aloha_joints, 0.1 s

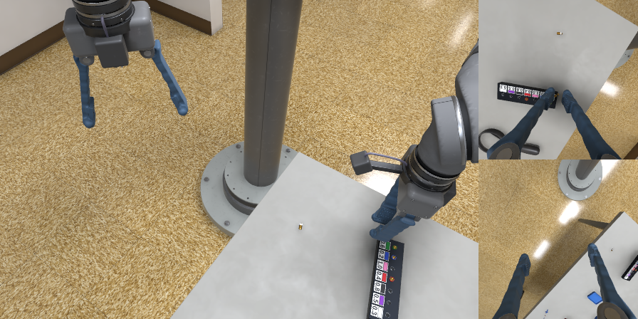R joints 88 57 -74 105 140 -131 92, 505 -310 226, 0 0 -100, -8 100 0, 124. L joints 90 14 -108 58 -102 86 -98, 653 81 52, -2 -8 -100, -91 42 -2, 17. Camera 925 -199 628, -61 7 -79, 11 99 0
[1.564, 0.242, -1.880, 1.020, -1.772, 1.502, -1.705, 0.14, 1.530, 0.987, -1.293, 1.831, 2.441, -2.281, 1.598, 1.00]

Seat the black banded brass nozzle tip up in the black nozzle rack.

[1.643, 0.194, -2.023, 1.196, -1.949, 1.447, -1.815, 0.14, 1.530, 0.988, -1.292, 1.832, 2.440, -2.280, 1.597, 1.00]
